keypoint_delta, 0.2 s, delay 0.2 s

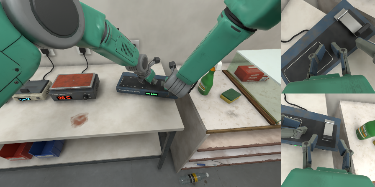R 152 427 482, 12 67 73, 99 0 -17, 60. L 64 451 537, 37 82 44, 77 0 -64, 20. Base. Head 0 45. Camera 518, 0 71 70, 100 0 0

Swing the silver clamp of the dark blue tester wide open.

R502516516 L499511499 B500500500
